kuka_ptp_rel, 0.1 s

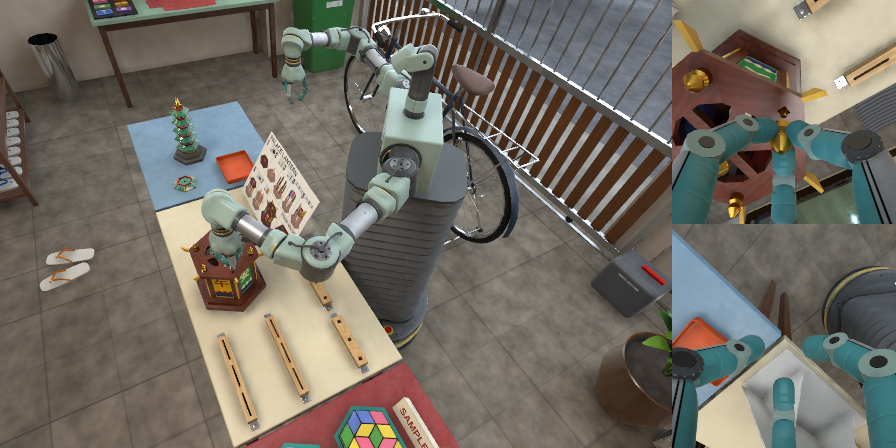R joints 101 58 -90 100 -125 121 37, 485 -349 305, 0 0 -100, -80 60 0, 34, tips 0 -25 146, 21 12 147, -22 12 146. L joints 83 65 -73 87 -137 125 100, 490 462 256, 0 0 -100, -54 84 0, 8, tips 0 10 145, 12 -7 146, -11 -6 146. Torso joints 393. Base. Camera 149 1103 1241, 5 -65 -76, -99 -15 7

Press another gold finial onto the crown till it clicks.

R: GRIP(34.2)
L: PTP_REL {A1 -0.90, A2 0.05, A3 0.26, A4 -0.05, A5 0.21, A6 -0.93, A7 0.38}
L: GRIP(14.3)
